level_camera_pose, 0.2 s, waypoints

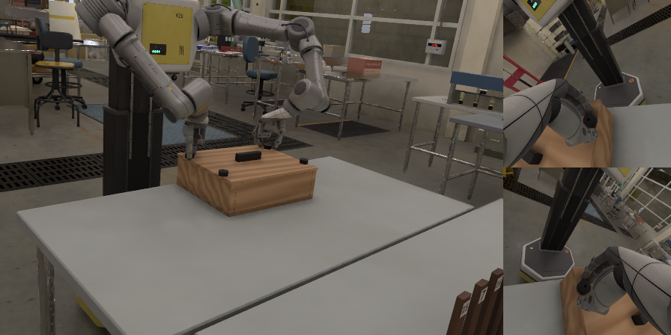R -152 405 1389, -1 100 3, -2 -3 100, 34, tips 14 25 134, 26 76 135, 7 76 135, -11 43 72. L 102 404 1595, -3 100 1, 95 3 -30, 35, tips 14 -25 134, 26 -76 135, 7 -77 135, -11 -44 71. Base. Camera 529, 3 30 95, 99 -10 0
R462601597499600503498497600034t500500500i500500500m500500500r500500500 L525601649497600501595503470035t500500500i500500500m500500500r500500500 B500500500

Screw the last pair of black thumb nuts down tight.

L525600649t500501500
